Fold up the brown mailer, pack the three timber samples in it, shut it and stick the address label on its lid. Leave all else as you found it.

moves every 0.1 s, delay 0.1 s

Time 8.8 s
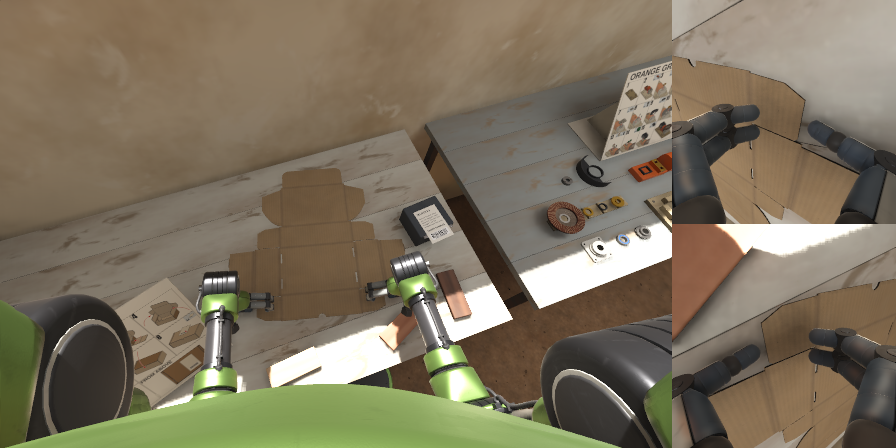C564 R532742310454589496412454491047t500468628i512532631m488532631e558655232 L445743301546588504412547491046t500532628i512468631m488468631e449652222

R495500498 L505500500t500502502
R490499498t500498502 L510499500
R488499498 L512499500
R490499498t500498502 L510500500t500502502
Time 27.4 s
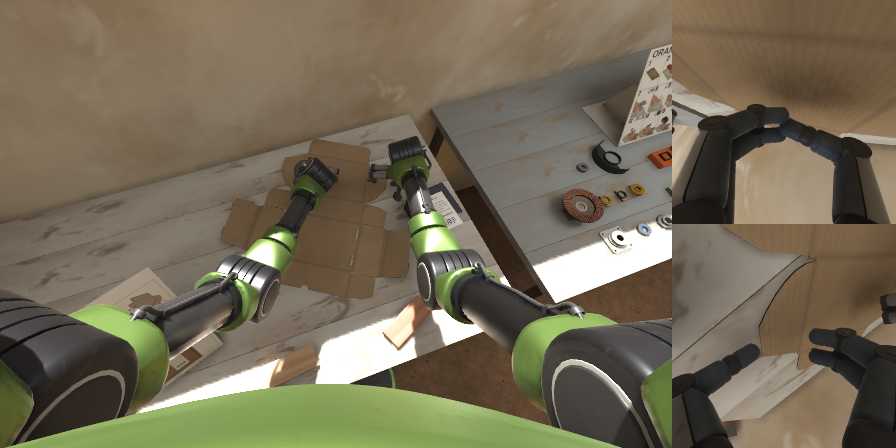C564 R535717393461586533410457506048t500467630i512532631m488532631e550643292 L492718401538576553409521535000t500504628i512496630m488496630e459645288

R496514500 L500518499
R495515500 L500524499
R496511500 L500523500
R497506500 L500521499
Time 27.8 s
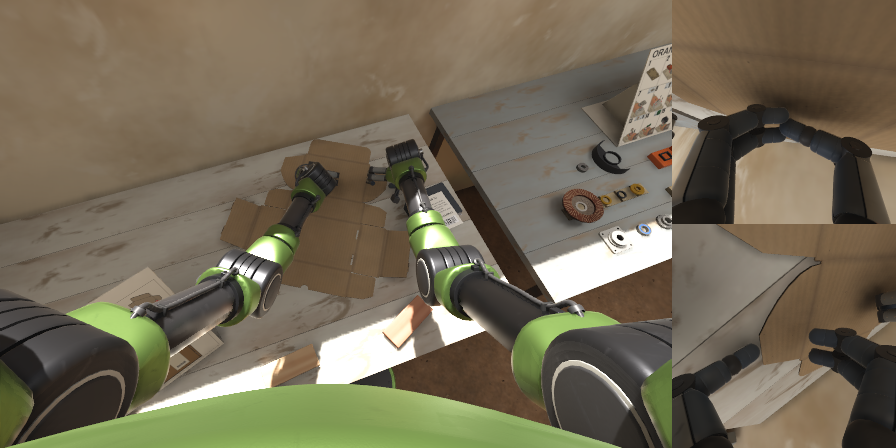C564 R534722394461586533410456506048t500467630i512532631m488532631e549642293 L492724402538576553409521535000t500504628i512496629m488496630e460643291

R497503500 L499522497500500501500
R494503501 L498522496t500499500
R490503503
R487503504t500499500 L497520495
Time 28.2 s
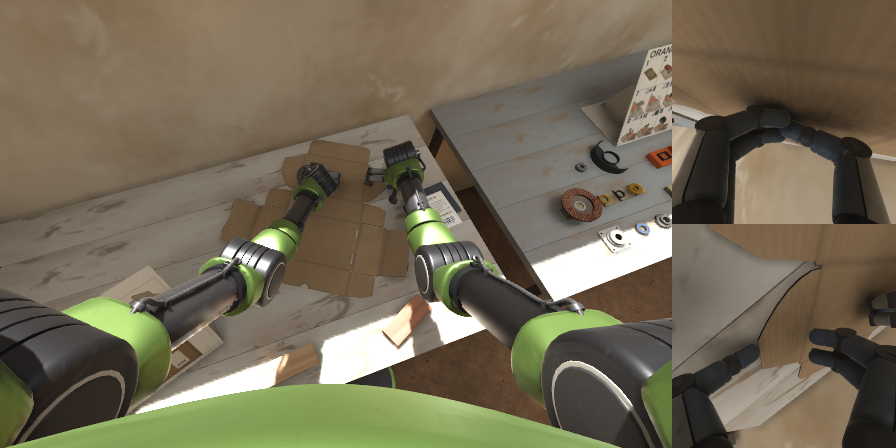C563 R532723396461586533410456506047t500468630i512532631m488532631e548641297 L493725405538576554409520536000t500504628i512497623m488496630e462641297

R487503504t500499500 L497519494
R489502503 L498519493t500497499i500501506m500503498
R491502503500500501500 L499518493t500492495i500505505m500507496
R492500503 Lt500487491i500508503m500511493
